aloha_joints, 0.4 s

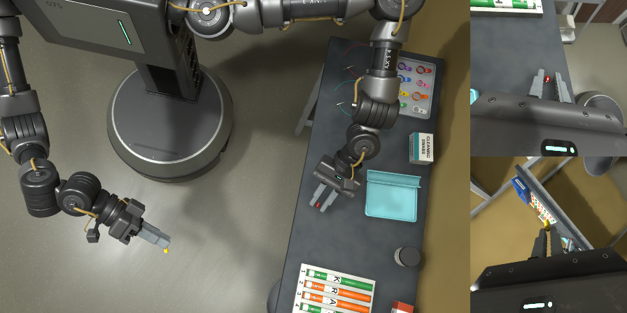R joints 53 -14 -38 79 -59 -36 -15, 548 261 126, 25 87 -42, -49 -26 -83, 9. L joints 63 111 -93 112 -18 12 -104, 364 602 20, 66 -23 -71, -32 -95 0, 20. Torso joints 650. Camera 568 431 1085, -25 -6 -97, -23 97 0
[1.102, 1.943, -1.626, 1.963, -0.306, 0.201, -1.819, 0.18, 0.930, -0.253, -0.658, 1.374, -1.029, -0.624, -0.268, 0.08, 0.650]

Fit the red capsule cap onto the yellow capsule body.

[1.101, 1.939, -1.635, 1.960, -0.297, 0.195, -1.819, 0.18, 0.930, -0.252, -0.658, 1.375, -1.029, -0.624, -0.268, 0.06, 0.650]
